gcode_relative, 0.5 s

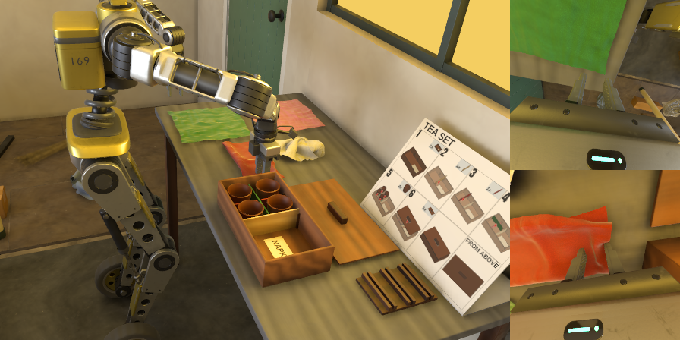R 412 -198 14, 0 0 -100, 12 -99 0, 34. L 241 284 86, 0 0 -100, -100 -4 0, 32. Base. Camera -58 -1337 803, 31 79 -53, 94 -32 7

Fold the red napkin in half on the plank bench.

T1 G91 G1 X-0.4 Y1.5 Z-3.7 A0.4 B0.0 C0.1 S33.9
